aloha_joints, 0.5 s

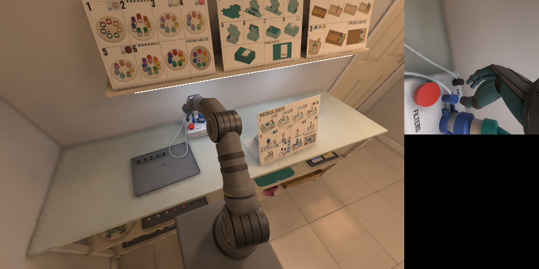R joints 8 51 8 68 -8 19 -34, 696 -25 134, 19 -33 -92, 89 47 1, 30, tips 13 18 104, 21 60 106, 6 61 106. Torso joints 586. Base. Head -19 49. Camera 14 133 735, 63 -21 -75, -32 -95 0
[0.132, 0.885, 0.147, 1.180, -0.134, 0.336, -0.588, 0.37, 0.013, 0.018, 0.104, 0.021, 0.060, 0.106, 0.006, 0.061, 0.106, 0.586, 0.000, 0.000, 0.000, -0.329, 0.849]

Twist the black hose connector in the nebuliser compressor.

[0.334, 1.066, 0.514, 1.011, -0.199, 0.382, -1.130, 0.37, 0.013, 0.017, 0.104, 0.021, 0.060, 0.106, 0.006, 0.060, 0.105, 0.586, 0.000, 0.000, 0.000, -0.329, 0.849]
